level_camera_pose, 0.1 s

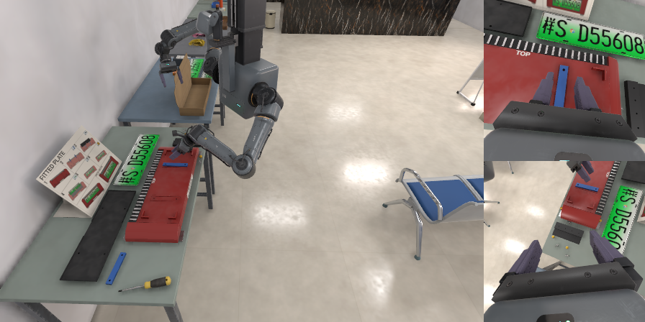R -410 733 1563, 31 77 -57, -88 0 -48, 94. L -367 960 1160, -71 70 2, 3 1 100, 42. Base. Camera 1100, 1 66 76, 100 -1 0
R398683641531577443412500452094 L408740540429570502503501600042 B500500500

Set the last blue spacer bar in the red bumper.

B501500497
